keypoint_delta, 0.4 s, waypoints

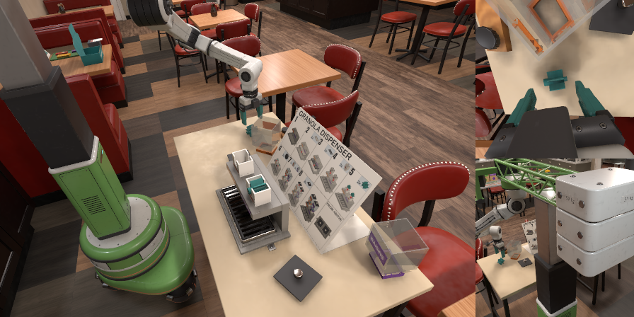R 8 695 1138, 0 100 0, -85 0 -53, 80. Base. Camera 1549, -6 63 77, 100 9 0

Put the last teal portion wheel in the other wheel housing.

R494510503500500502501501500 B500500500
